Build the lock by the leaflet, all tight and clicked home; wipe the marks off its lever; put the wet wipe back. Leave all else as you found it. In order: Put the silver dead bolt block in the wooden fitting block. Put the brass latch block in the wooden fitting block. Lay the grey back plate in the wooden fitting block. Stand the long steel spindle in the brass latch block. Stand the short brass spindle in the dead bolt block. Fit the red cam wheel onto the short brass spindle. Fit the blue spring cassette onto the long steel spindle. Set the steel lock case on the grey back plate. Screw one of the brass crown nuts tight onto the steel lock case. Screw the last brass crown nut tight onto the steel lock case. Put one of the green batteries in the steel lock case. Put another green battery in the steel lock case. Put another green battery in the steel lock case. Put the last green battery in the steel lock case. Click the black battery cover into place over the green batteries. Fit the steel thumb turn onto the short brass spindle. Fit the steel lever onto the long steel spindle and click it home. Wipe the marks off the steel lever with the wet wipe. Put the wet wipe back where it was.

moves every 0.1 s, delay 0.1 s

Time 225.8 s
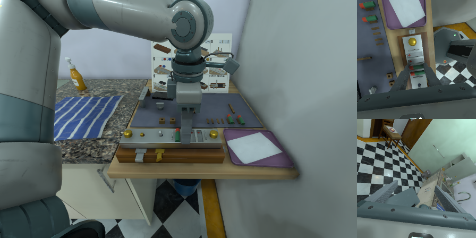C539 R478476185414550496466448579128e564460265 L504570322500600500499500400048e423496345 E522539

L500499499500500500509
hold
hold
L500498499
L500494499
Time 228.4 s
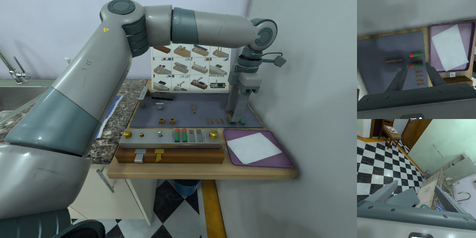C539 R478476184414550496466448579128e564460264 L552578358500600500500500400063e467507352 E522539

hold
L499499499
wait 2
L499502499
L498505499
L498511499500501500500
L498513499
L499511499
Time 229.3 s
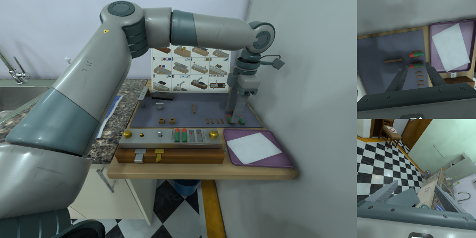C539 R478476185414550496466448579128e564460264 L551582358500600500499500400063e467508353 E522539

L500506499500500500473
L500502499
hold
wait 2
L499496499
L498491498
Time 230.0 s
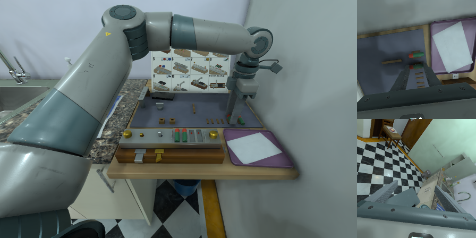C539 R478476185414550496466448579128e564460264 L551583358500600500500500400048e467509353 E522539

L494477494e494487495
L487464488e487479492
L473453477e473471490
L460451466e461469489
L449460457e451472489
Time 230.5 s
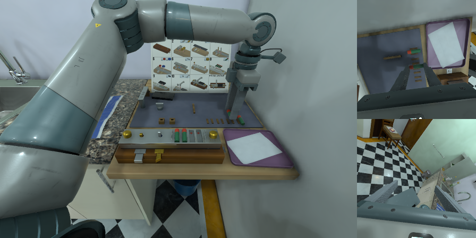C539 R478476184414550496466448579128e563460264 L546571353500600500500500400048e459500350 E522539

L443473452e447478490
L441486449e446484491
L440494449e448489491
L443498451e451492491
L448500456e456494491
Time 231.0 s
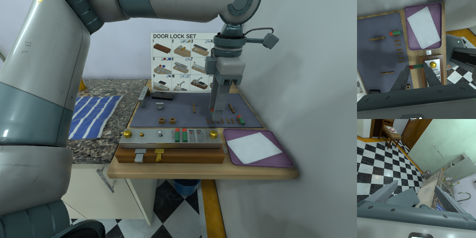C539 R478476185414550496466448579128e564460264 L523562334501600501500501400048e437492345 E522539

L460505465
L474510476
L486512487
L495511494
hold
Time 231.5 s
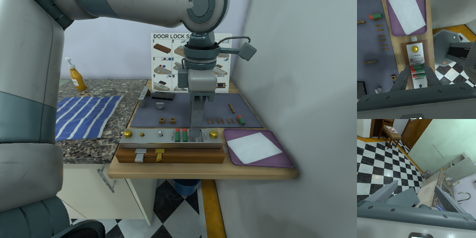C539 R478476185414550496466448579128e564460264 L509565322500600500499500400048e428492344 E522539

hold
hold
hold
hold
hold
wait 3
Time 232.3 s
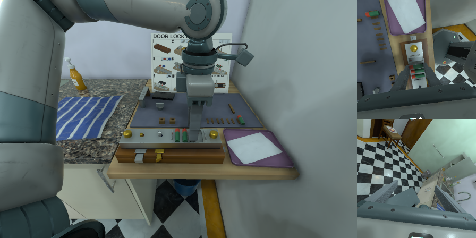C539 R478476185414550496466448579128e564460264 L509566322500600500500500400048e428493344 E522539

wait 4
L500501499
L500503498
L500505498
L500505499
L500506499
L500506499
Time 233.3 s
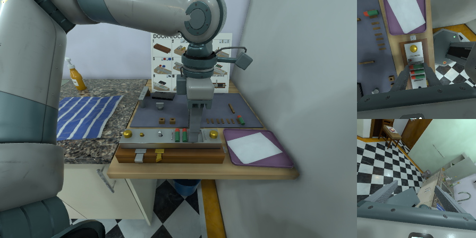C539 R478476185414550496466448579128e564460264 L509568322500600500500500400048e428494345 E522539

L500506499
L500505499
L500505499
L500507499
L500510499
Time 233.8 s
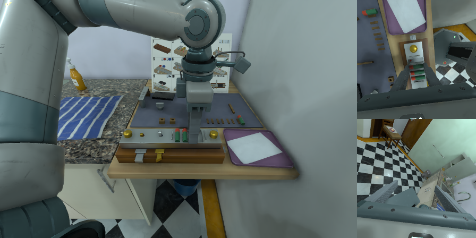C539 R478476185414550496466448579128e564460264 L509570323500600500500500400048e429494346 E522539

L500511499
L500511499
L500510499
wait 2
L500505499
L500502499
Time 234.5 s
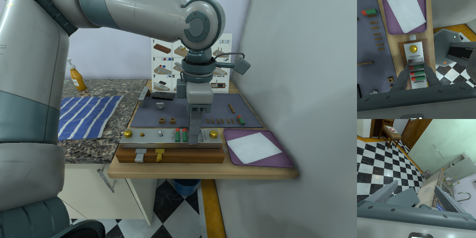C539 R478476185414550496466448579128e564460265 L509570323500600500499500400048e429495346 E522539

L500500499
L500499499500499500510
L500499499500499500509
hold
L500499498500500500500
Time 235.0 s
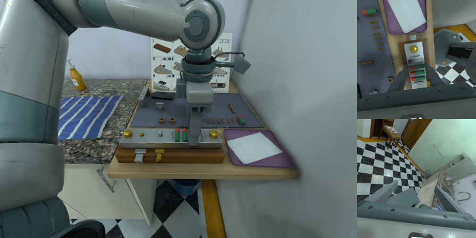C539 R478476185414550496466448579128e564460264 L509570322500600500500500400057e428495346 E522539

hold
L500494499e499496497
L501490500
L506485503
L514484507500500500506
L529488517500501500500
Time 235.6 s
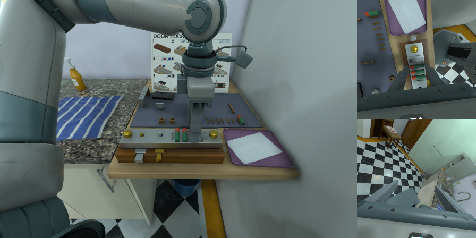C539 R478476185414550496466448579128e564460264 L511566323500600500500500400063e429493345 E522539

L543494527
L555498535e549505508
L561500539501501500500e555506507
L564500540e558508505
L565501540501502499500e560513505
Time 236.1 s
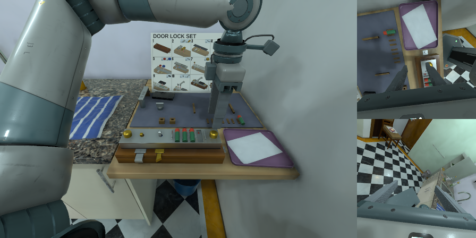C539 R478476185414550496466448579128e564460264 L532565337500600499499499400063e448495347 E522539

L565507541e562517504
L564515540e562522503
L557525536501501499500e556525502
L547531530
L531529520
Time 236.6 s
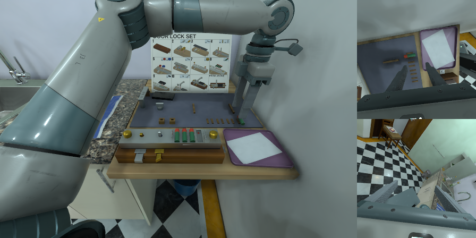C539 R478476185414550496466448579128e563460264 L558573354500600499497499400063e472503349 E522539

L517523511
L507513504
L502506501
hold
hold
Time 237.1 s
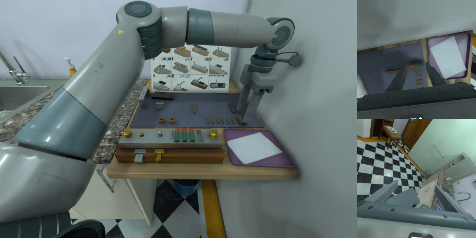C539 R478476184414550496466448579128e564460264 L562578356500600500497500400063e477508349 E522539

hold
L499502499501499500500
L499506499501498501500
L499511499
L500514499500498501500
L500511499
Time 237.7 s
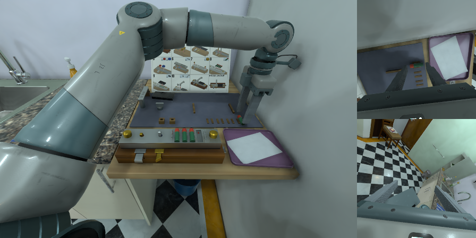C539 R478476184414550496466448579128e564460264 L561581356499600500499500400063e477509350 E522539

L500506499
hold
L499500499501500499473
hold
hold
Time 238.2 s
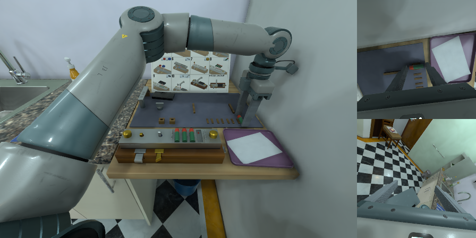C539 R478476184414550496466448579128e564460264 L562583356500600500499500400048e477510350 E522539

L499499500500500500500
hold
L499496499
L499490498
L494477494e496487495
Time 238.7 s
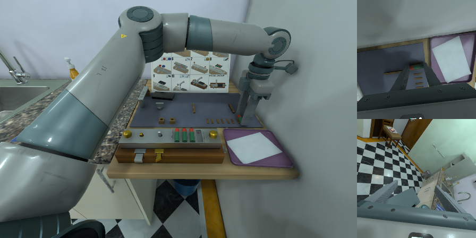C539 R478476184414550496466448579128e564460264 L561583356500600500499500400048e477510350 E522539

L486463489e488478493
L471453479e473470493
L457451469e459467493
L446461461e449470494
L440473456e445476495
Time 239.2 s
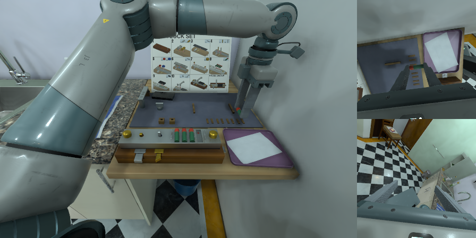C539 R478476184414550496466448579128e564460264 L549565347501600501499501400048e464498347 E522539

L437486454e444483496
L436494454e444487496
L438498454e447490495
L441500457e451493494
L452504464e461497495
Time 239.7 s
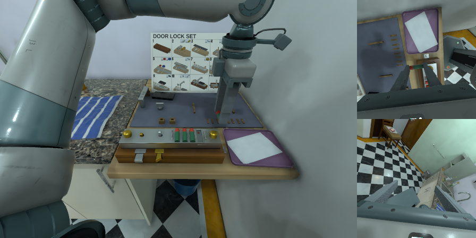C539 R478476185414550496466448579128e564460264 L524562329501600502499502400048e441491345 E522539

L464508474e472500497
L479511484
L490512492
L497509496
hold
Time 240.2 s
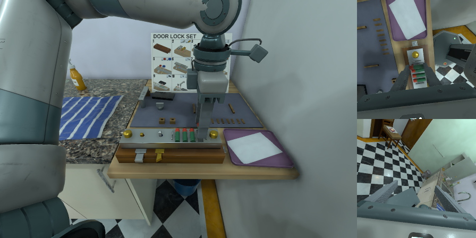C539 R478476185414550496466448579128e564460264 L515566322500600501499501400048e434491345 E522539

hold
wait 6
L501499499
L501500499
L502502499
L502504499499500500500
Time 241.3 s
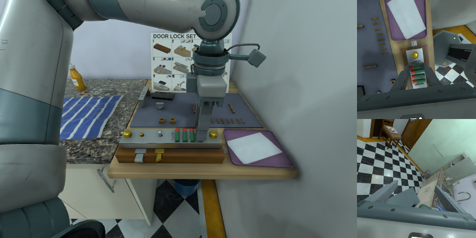C539 R478476185414550496466448579128e564460264 L515567322500600501499501400048e434492345 E522539

L501505499
L500505499
L500505499
L500506499
L500506499
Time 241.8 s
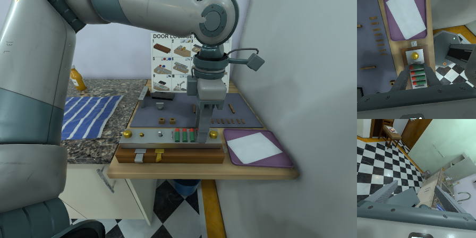C539 R478476185414550496466448579128e564460264 L515569322500600500499500400048e434493346 E522539

L500506499
L500506499
L500508499
L500510499
hold
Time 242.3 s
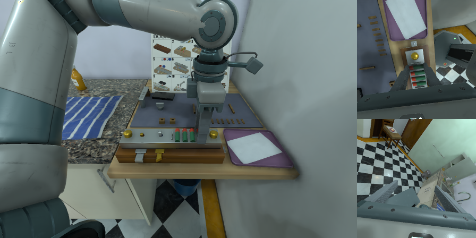C539 R478476185414550496466448579128e564460265 L515570323500600500499500400048e435494347 E522539

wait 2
L500505499
L500501499
L500500499
L500499499500500500510
L501499499500500500509
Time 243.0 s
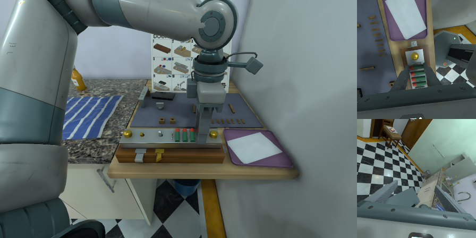C539 R478476185414550496466448579128e564460264 L515570322500600500499500400053e434494346 E522539

hold
hold
L500498499
L500495499
L499491499
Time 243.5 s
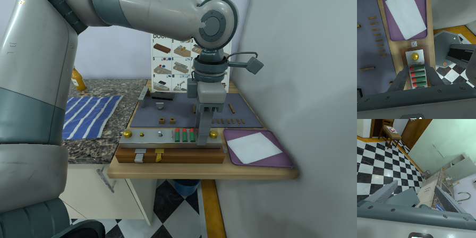C539 R478476185414550496466448579128e564460264 L515570322500600500499500400057e435494346 E522539

L499489500
L498490503
L494493514
L489496527500502500515e483508503
L481498544500503500500e474515505
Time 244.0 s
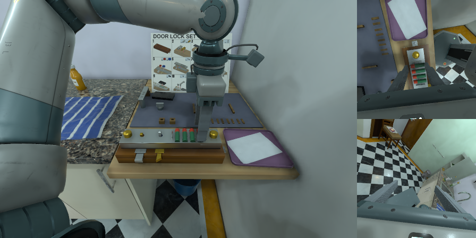C539 R478476185414550496466448579128e564460264 L514566327500600500499500400062e431494346 E522539

L475499557500504500500
L471500566501504500500
L470499569501504500500
L470499570501504501500e474523505
L470499570501505501500e479520504
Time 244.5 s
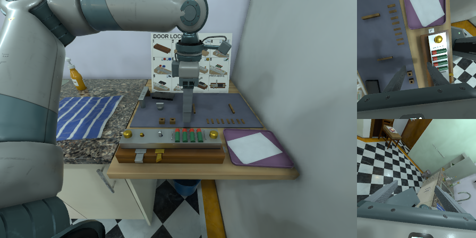C539 R478476185414550496466448579128e564460264 L504566350501600499493499400072e418504349 E522539

L470500570501505501500e483518504
L470499571501505500500e487517504
L470500571501505500500e492516505
L470502571502504501500e498515506
L471508569502504501500e501516507
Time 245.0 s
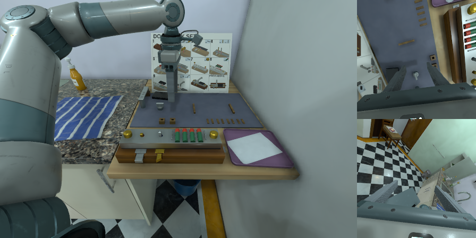C539 R478476185414551496466448579128e564460264 L491567380500600498486498401072e413511351 E522539

L472516566502504501500e504518509
L477524555501504500500e504520509
L482528542
L490524525
L496516512502501500500
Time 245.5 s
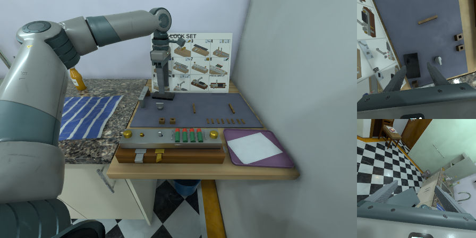C539 R478476185414551496466448579128e564460264 L481576404500600499481499402072e414519354 E522539

hold
hold
hold
L500499499
hold
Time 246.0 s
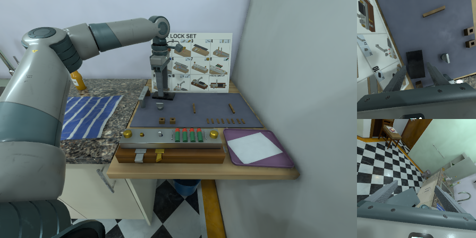C539 R478476184414550496466448579128e564460264 L480578406500600500481500402072e413520354 E522539

hold
hold
hold
hold
L502498498
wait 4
L501502499
L501506500
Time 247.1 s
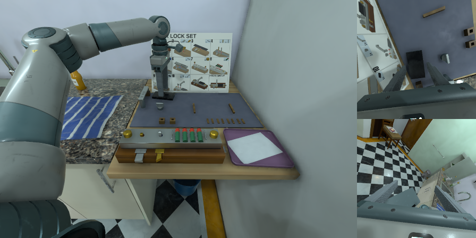C539 R478476185414550496466448579128e564460264 L481578405500600500481500402072e413520354 E522539

L501512500
L500516500
L500515499
L500510499
hold
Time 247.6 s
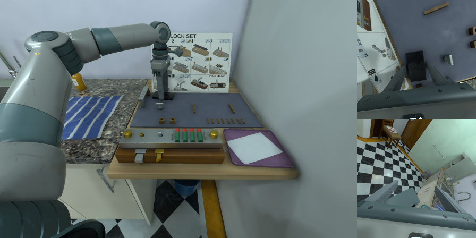C539 R478476185414551496466448579128e564460264 L481584406500600500481500402072e413523355 E522539

L501500499500500501473
hold
hold
hold
L500498498
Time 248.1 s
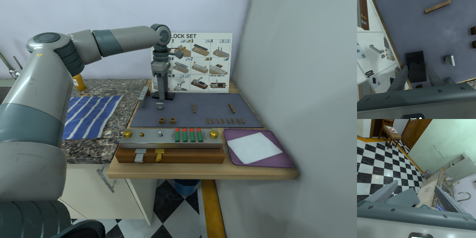C539 R478476185414550496466448579128e564460264 L481584406499600500481500402057e413523355 E522539

L500495498
L501490495
L505477486500499500500e500487496
L509464474500498500500e500479493
L515454456500497500500e497473489
L519452442500496500500e497472488
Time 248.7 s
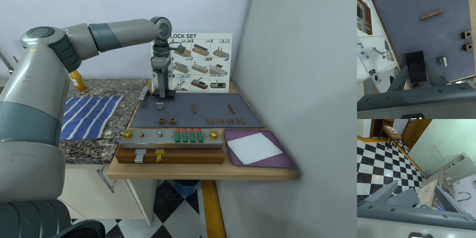C539 R478476184414550496466448579128e564460264 L483575399500600500482500402057e413517353 E522539

L522462431500496500500e496475488
L522475426499495500500e497479490
L523488425499495500500e499483492
L524495424499495500500e503485494
L524498424499495500500e508484495
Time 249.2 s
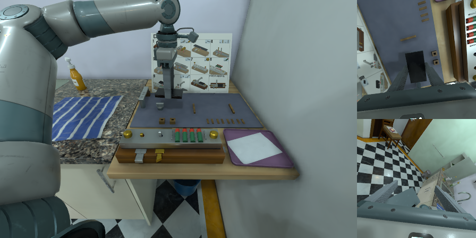C539 R478476185414550496466448579128e564460264 L492565370500600501489501401057e411508348 E522539

L524499424499495500500e512483495
L524499424499495500500e516480495
L524500424498496500500e521478494
L523500425498496500500
L522500429499496500500
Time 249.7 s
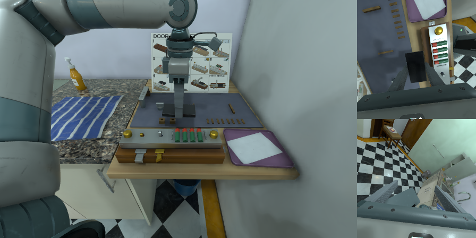C539 R478476185414551496466448579128e564460264 L503564336499600501496501400057e418498346 E522539

L518500442499496500500
L514500457499497499500
L508502474
L504503487
L502504494
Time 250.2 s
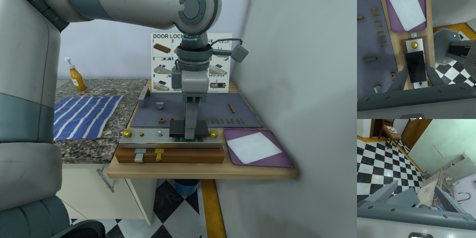C539 R478476185414550496466448579128e564460264 L507565322500600500499500400057e425493344 E522539

L501503497
hold
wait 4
L500500500
hold
hold
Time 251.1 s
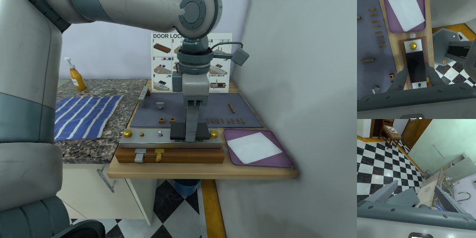C539 R478476185414550496466448579128e564460264 L507566322500600500499500400057e426493344 E522539

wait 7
L500500498
L499501498
L499502498
L499504498
L500505498
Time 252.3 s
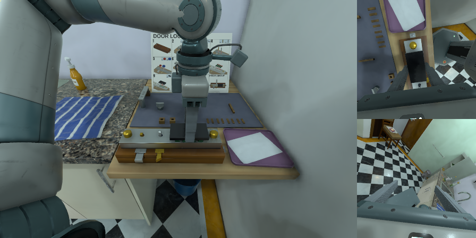C539 R478476185414550496466448579128e564460264 L507567322500600500499500400057e426494345 E522539

L500506499
L501505499
L500505499
L500506498e502499500
L500507498e502500501
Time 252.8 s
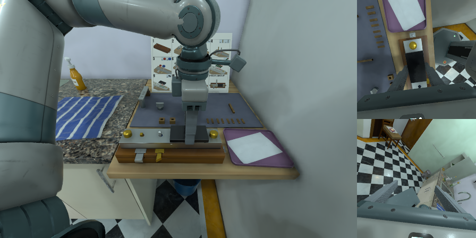C539 R478476185414550496466448579128e564460264 L507569322500600500500500400057e426495345 E522539

L500509498
L500511498
L500511498
L500512498
hold
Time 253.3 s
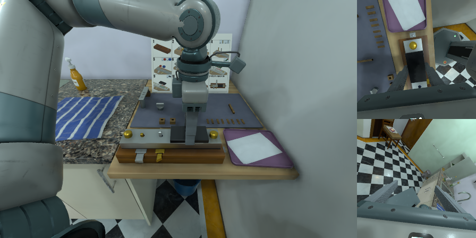C539 R478476185414550496466448579128e564460265 L507570323500600500500500400057e426494346 E522539

hold
L500507498
L500503498
L500501498
L500500498500500501510
L500499498500500500509
hold
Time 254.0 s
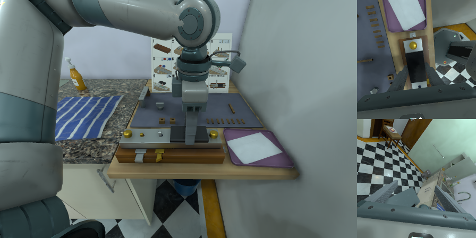C539 R478476185414550496466448579128e564460264 L507570322500600500500500400067e426494345 E522539

L500498499500500500500
L499498499
L500495499
L500490499
L500488500
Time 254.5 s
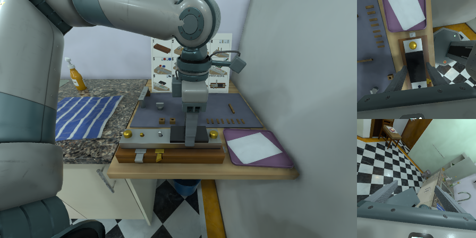C539 R478476185414550496466448579128e564460264 L507569322500600500500500400066e426494345 E522539

L498488502
L494492512
L487495525500500500460
L479498541500500500460e471517503
L472499554500500500460e465522503
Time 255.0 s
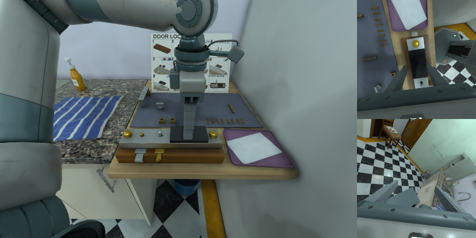C539 R478476185414550496466448579128e564460264 L504565327500600500500500400048e420496345 E522539

L468499563500500500488e463525502
L466499567e465526502
L465499568e470525502
L465500568e475522501
L466504566e480521502
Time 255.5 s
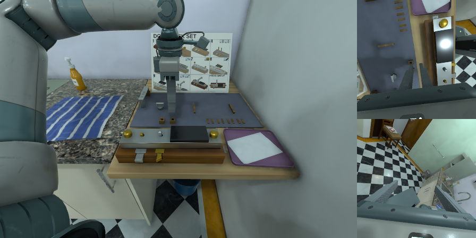C539 R478476185414551496466448579128e564460264 L491565354500600499499499400021e406506346 E522539

L468509562e484521503
L473516552e489519504
L481521538
L489520522
L495514510
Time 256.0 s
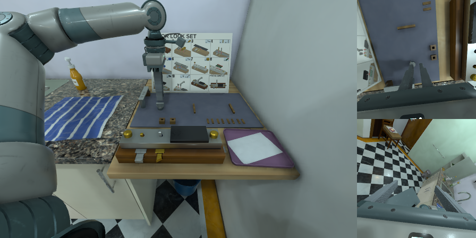C539 R478476185414551496466448579128e564460264 L479571377500600499499499400021e401514347 E522539

hold
hold
hold
hold
hold
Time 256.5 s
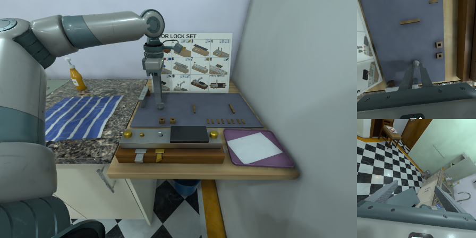C539 R478476185414550496466448579128e564460264 L478573378500600500499500400021e400515347 E522539

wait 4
L501502499500498500500
L501506499500497500500
L501514499500496500500
L501519499501496500500
L501520499
L501515499
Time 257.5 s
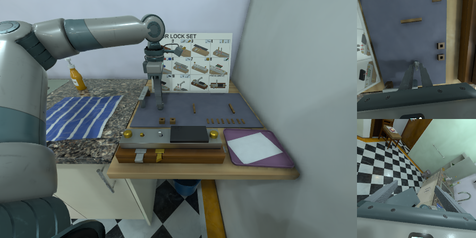C539 R478476185414550496466448579128e564460264 L479578379500600500504500400021e400518348 E522539

L501508498500500500500
L501503498500500500479
hold
hold
hold
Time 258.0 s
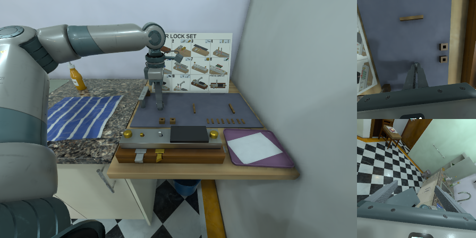C539 R478476185414550496466448579128e564460264 L479581378500600500505500400007e400519348 E522539

hold
L500496497
L499490492
L498477478500501500500
L497464462e491481487
L495454444500502500500e488475482
L494453432e486474480
